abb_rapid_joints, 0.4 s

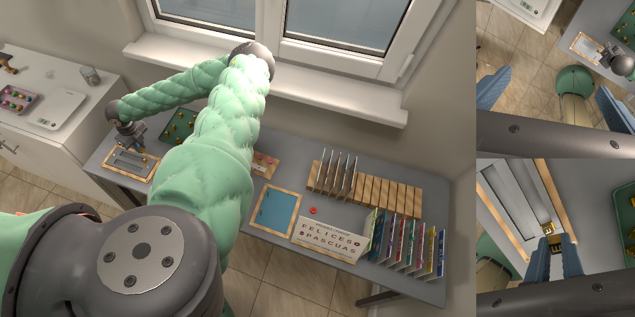R joints 74 11 -115 92 71 -63 28, 637 129 856, 0 0 -100, 88 -48 0, 15. L joints 114 69 -100 112 102 -98 44, 678 426 1415, 0 0 -100, 0 -100 0, 110. Torso joints 914. Base. Camera 46 -337 1783, 51 7 -85, 7 -100 -4
T_ROB_R: MoveAbsJ [74.5,11.2,-115.3,92.2,71.1,-63.2,27.7], vmax, fine, tool0;
T_ROB_R: g_MoveTo 15.1;
T_ROB_L: MoveAbsJ [114.4,68.8,-100.3,112.4,102.4,-98.0,43.6], vmax, fine, tool0;
T_ROB_L: g_MoveTo 110.0;
Set_torso [914.1];
Set_base [0.0,0.0,0.0];

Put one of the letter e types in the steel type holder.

T_ROB_R: MoveAbsJ [72.2,8.1,-116.6,88.3,70.5,-61.8,17.8], vmax, fine, tool0;
T_ROB_R: g_MoveTo 0.0;
T_ROB_L: MoveAbsJ [114.4,68.7,-100.3,112.4,102.4,-98.0,43.8], vmax, fine, tool0;
